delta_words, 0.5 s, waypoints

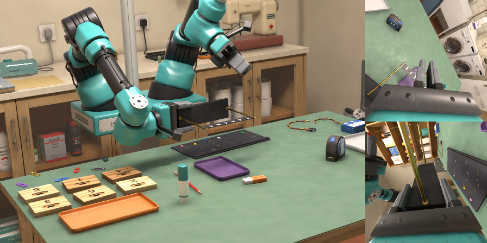R -11 470 1719, 85 1 53, -1 100 0, 60. L 155 331 1685, 60 56 -57, -31 -50 -81, 7. Camera 1401, -1 27 96, 100 5 0

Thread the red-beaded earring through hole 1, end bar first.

R up 1 tipright 1 close 10 L right 2 down 7 near 2 tipaway 0 close 2
